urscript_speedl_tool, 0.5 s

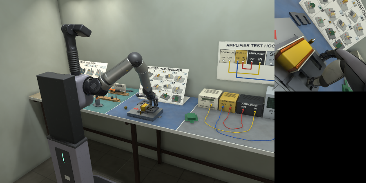R 76 709 1541, 1 100 -2, 51 2 86, 59, tips 12 5 104, 20 76 105, 5 76 105, -8 36 47. Base. Camera 766, -2 35 94, 100 6 0

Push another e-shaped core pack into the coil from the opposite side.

speedl(in_tool([0.043, 0.001, 0.001, -0.01, -0.03, 0.00]), a=5)
rq_move(116)
set_thumb([0.000, 0.000, 0.000])
set_index([0.000, 0.000, 0.000])
set_middle([0.000, 0.000, 0.000])
set_ring([0.000, 0.000, 0.000])
set_base([0.000, 0.000, 0.000])
